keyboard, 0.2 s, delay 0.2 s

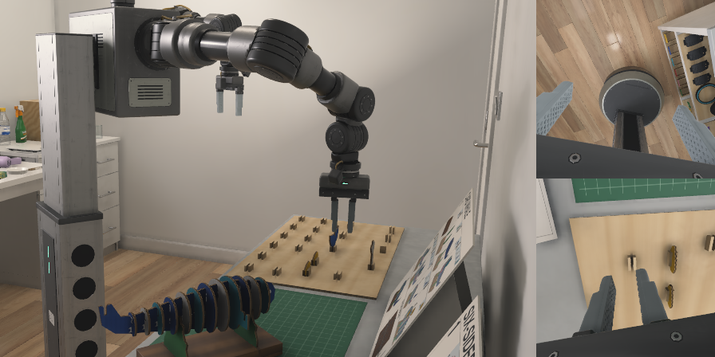R 180 375 1312, 0 100 0, -99 0 15, 24. L -131 183 2066, 0 100 0, 59 0 -81, 110. Base. Camera 515, 1 20 98, 100 -3 0

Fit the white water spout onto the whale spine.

R> d30 f5 w33 e3
